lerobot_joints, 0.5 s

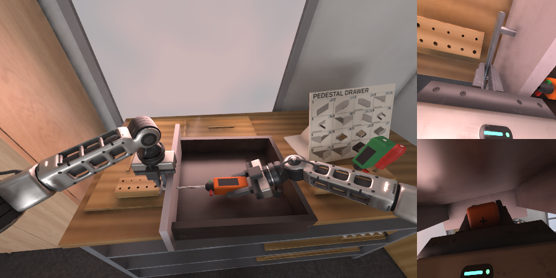R joints 40 54 -69 93 -46 45 -94, 403 -104 78, 3 91 -41, -100 4 0, 42. L joints 58 30 -69 99 63 -97 59, 431 111 95, 0 0 -100, -4 -100 0, 11. Torso joints 478. Base. Camera 124 -9 539, 75 -8 -66, -10 -99 0
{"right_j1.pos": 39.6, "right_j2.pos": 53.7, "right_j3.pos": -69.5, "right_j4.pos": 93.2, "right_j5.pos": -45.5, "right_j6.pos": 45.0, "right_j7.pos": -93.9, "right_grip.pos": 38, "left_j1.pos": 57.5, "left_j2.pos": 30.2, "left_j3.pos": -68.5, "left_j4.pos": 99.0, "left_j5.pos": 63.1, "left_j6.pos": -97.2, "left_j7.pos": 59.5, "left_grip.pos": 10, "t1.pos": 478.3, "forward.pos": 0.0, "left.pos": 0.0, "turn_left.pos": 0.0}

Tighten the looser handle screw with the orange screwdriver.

{"right_j1.pos": 39.9, "right_j2.pos": 53.4, "right_j3.pos": -69.8, "right_j4.pos": 94.2, "right_j5.pos": -46.0, "right_j6.pos": 44.3, "right_j7.pos": -93.1, "right_grip.pos": 29, "left_j1.pos": 57.4, "left_j2.pos": 29.9, "left_j3.pos": -68.3, "left_j4.pos": 98.7, "left_j5.pos": 63.8, "left_j6.pos": -96.8, "left_j7.pos": 58.9, "left_grip.pos": 0, "t1.pos": 478.4, "forward.pos": -0.1, "left.pos": 0.0, "turn_left.pos": 0.0}
